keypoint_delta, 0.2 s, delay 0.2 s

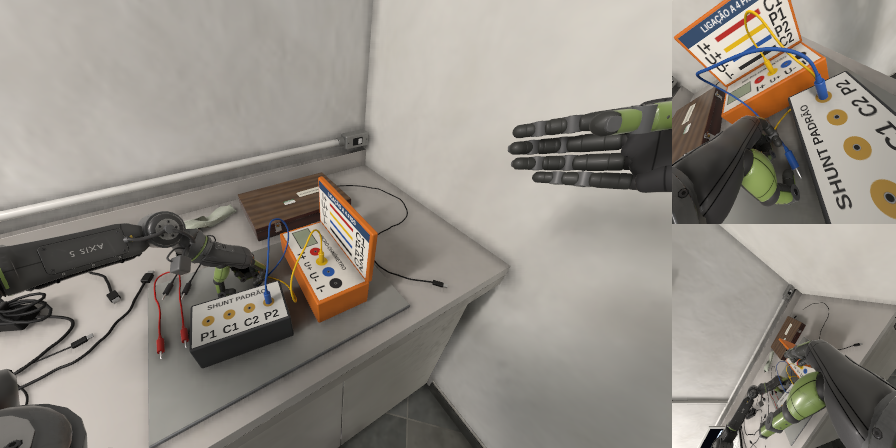R 192 82 229, -98 14 15, 19 42 89, 96, tips 15 -12 123, 21 106 124, 4 106 125, -13 107 122, -28 104 102. L -211 508 386, 7 98 -16, -86 -2 -51, 23, tips 17 -21 107, 17 -73 108, 7 -44 74, -10 -40 66, -22 -39 59. Base. Camera 1440, 0 63 78, 100 0 0

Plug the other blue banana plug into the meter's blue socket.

R500500500500500499500500499 L504504493500501498505500507t500500500i500500500m500500500r500500500l501500500 B500500500
